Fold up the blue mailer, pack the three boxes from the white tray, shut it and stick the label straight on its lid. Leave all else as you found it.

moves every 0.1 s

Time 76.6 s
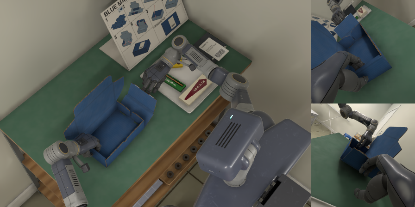C558 R509885495466586462442449436040t515519624i524574625m506574626r490540566l478539559e592848480 L455888427504600506438507422004t515457623i523438625m506438623r490457555l478458551e460854335

R479486472492500508500e500511495
R483485476490500509500e497512494
R483487477488500510500e494515492
R482491476489500510500e493516491
R481495474493500507500e494514492 Lt504475487m499509497
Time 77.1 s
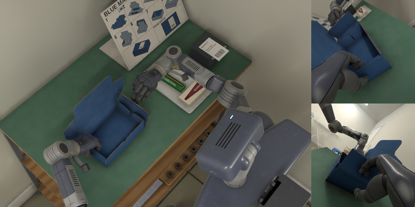C558 R498878482452571448452429448040t515519624i524573625m506574625r490540566l478539559e591855476 L455888427504600506438507422004t515457623i523438625m506438623r490457556l478458551e460854336

R480497473i500502500e494509494
R481501474499497500500e487503497
R483505478500493500500
R490504487i500502501
R497502495i500500501
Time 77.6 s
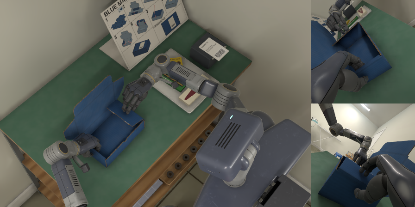C558 R490879471455570444456428446041t515519624i524575626m506574625r490540566l478539559e584857474 L455888427504600506437508422004t515456623i523438625m506438624r490457556l478458551e460854336

R501501499500500500500i500499500
hold
Rm501500500
R500505498501500499500
R500512497503500498500
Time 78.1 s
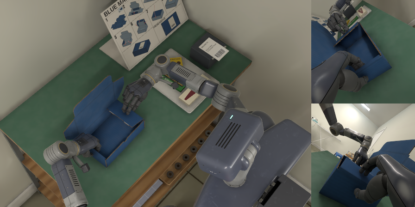C558 R490880471455570445456429445041t515519624i524574625m507576625r490540566l478539559e584858474 L455888427504600506438507422004t515456623i523438625m506438624r490457556l478458551e460854336

R501517497504500497500
R501518498504500497500
R500518498504499496500m500498500
R499516498505499496500
R499512498507500495500
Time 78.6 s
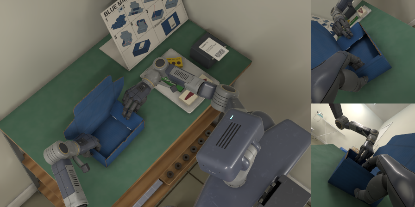C558 R490887471459576450453436440042t515519624i524576625m507576625r490541566l478539559e584858474 L455888427504600506438507422004t515456623i523438625m506438624r490457556l478458551e460854336

R498514496509501492500 L502505500
R497516495510500490500i499498500m499498500e499492505
R497518494510499489500i499498500m499498500e497490506
R498517495512500487500
R499516497514500484500
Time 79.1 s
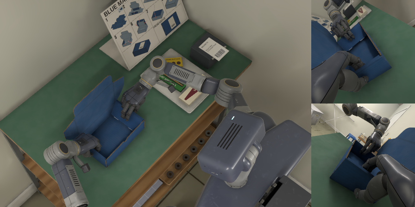C558 R490888471470590469444457429040t515519624i523574625m506574625r490541563l478539559e586853477 L455888427504600506438507422004t515457623i523438625m506438624r490457556l478458551e460854336

R501515498516499483500i501500500m501500500
R501515499517499482500m500501500
R501515499512499485500i500501500m500501500
R501515499505500491500r499500506
Rr499500507
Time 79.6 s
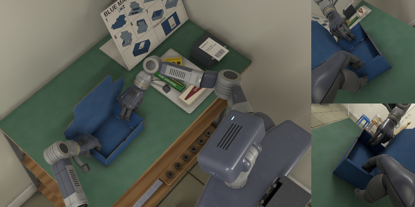C558 R491889472486598489438483423041t515519624i524574625m506575625r490540560l478539559e584844481 L455888427504600506438507422004t515456623i523438625m506438624r490457556l478458551e460854336

Rr499500508
Rt500501500i500499500m500499500r500500509
R501513498t500505500i500495500m500495500r500501506
R501510498e494497500
R501507497498499496500t500505500i500495500m500499500r500501505
R500505497498499497500t500504500i500501500
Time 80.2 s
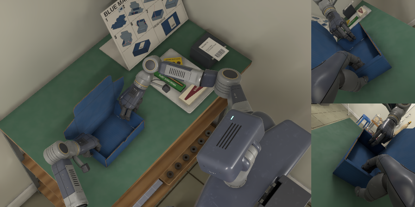C558 R491888472487599488438483423032t515524624i524571626m506572626r490540562l478539559e584843481 L455888427504600506437507422004t515456623i523438625m506438624r490457556l478458551e460854336

R501504498498499498500t500504500i500501500
R501503498t500504500
Rt500504500
R500503498t500504500
R501502498t500504500
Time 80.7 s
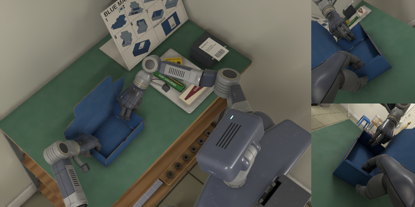C558 R491888472488598487438483423028t515530624i524572626m506573626r490540564l478539559e584843481 L455888427504600506437507422004t515456623i523438625m506438624r490457556l478458551e460854336

R501501498t500504500
R501501499t500504500
Rt500504500
R501500499t500504500
Rt500504500
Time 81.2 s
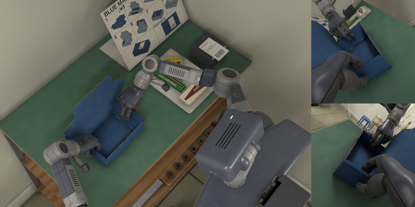C558 R491888472489599487439483423023t515535625i524573626m506573626r490540565l478539559e584842481 L455888427504600506437507422004t515456623i523438625m506438624r490457556l478458551e460854336

R501500499498500501500t500506498i500495499m500495499r500501500
R501501500495500503500t502517493i499489498m500489497r500501498l501500498
R501501501492500505500t503527487i498484496m500485495r500500497
R501501501491500507500t504529486r500500497l501501497
R501500499493500505500t504529486i499489497m499490496r500500497
